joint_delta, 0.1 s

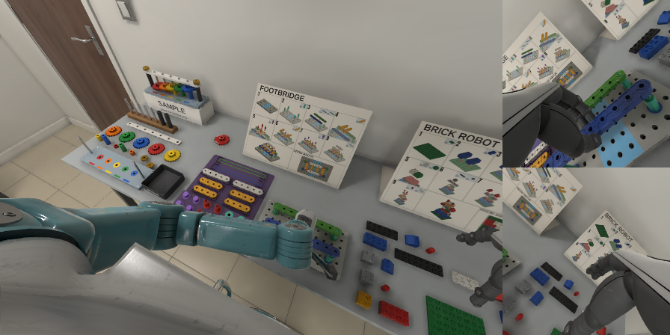R joints 89 80 -103 140 -139 64 -108, 383 -294 253, 0 0 -100, 100 0 0, 96, tips 15 -12 123, 21 106 124, 4 106 125. L joints 32 14 -74 107 -6 -90 74, 378 4 89, 3 0 -100, -100 1 -3, 19, tips 16 -30 124, 24 -64 125, 7 -64 125. Torso joints 397. Base. Camera 110 33 669, 58 28 -77, 43 -90 0

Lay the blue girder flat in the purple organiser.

R500499500500500500500500 L509517516530518485485485t501485496i498509497m499508497
